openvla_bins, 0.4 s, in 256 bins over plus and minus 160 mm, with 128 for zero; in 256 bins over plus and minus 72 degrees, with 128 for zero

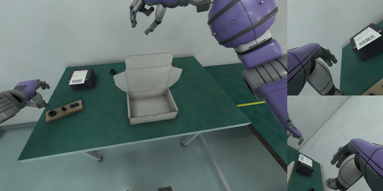R -8 -245 368, -45 36 82, -87 -39 -31, 35, tips 15 22 124, 24 72 125, 6 72 125, -10 41 66. L -443 3 469, -23 34 91, 32 91 -26, 76, tips 15 -1 124, 24 -92 125, 7 -92 125, -10 -40 66. Base. Camera 458, 0 -64 -77

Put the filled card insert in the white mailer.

128 128 128 128 128 128 94 128 128 128 128 128 128 128 128 128 128 128 128 128 128 128 128 128 128 202 128 128 128 128 128 128 128 128 128 128 128 128 95 82 128
